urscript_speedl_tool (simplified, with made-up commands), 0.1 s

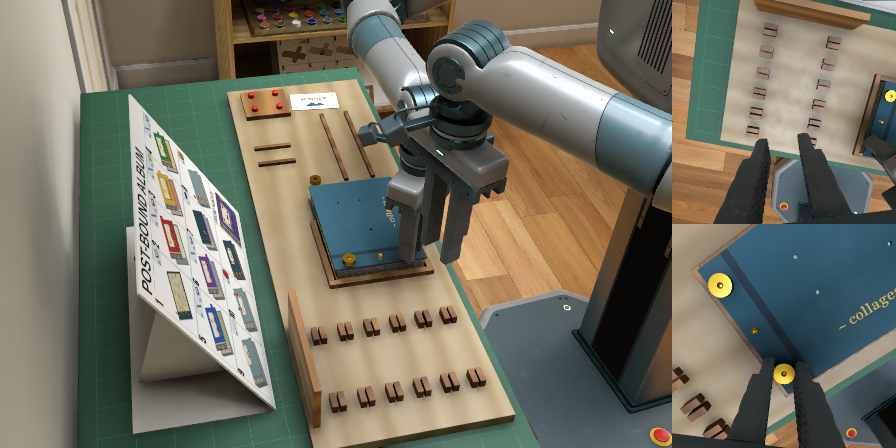R 143 862 923, 0 100 1, 50 0 87, 20. L 151 679 737, 0 100 0, -54 0 84, 29. Base. Camera 924, 2 66 75, 100 -3 0

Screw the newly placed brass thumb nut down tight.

right: speedl(in_tool([0.000, 0.000, 0.000, -0.03, 0.00, -0.04]), a=5)
right: rq_move(195)
left: speedl(in_tool([0.000, 0.000, 0.000, 0.00, 0.00, 0.00]), a=5)
left: rq_move(198)
set_base([0.000, 0.000, 0.00])
